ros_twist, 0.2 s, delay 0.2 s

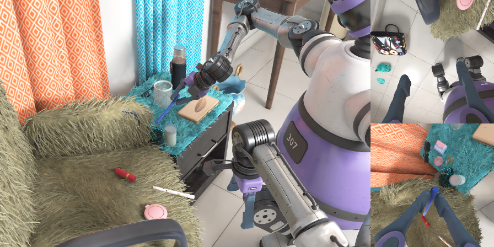R 428 -388 252, 60 -32 -73, -66 32 -68, 11. L 376 177 329, 0 0 -100, 0 -100 0, 100. Camera 649 748 1054, -17 -77 -62, -98 19 4

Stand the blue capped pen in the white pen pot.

right_twist: {linear: {x: 0.002, y: -0.235, z: 0.007}, angular: {x: -0.95, y: 0.33, z: 0.82}}
right_gripper: {position: 0.000}
left_twist: {linear: {x: 0.000, y: 0.000, z: 0.000}, angular: {x: 0.00, y: 0.00, z: 0.00}}
left_gripper: {position: 0.100}
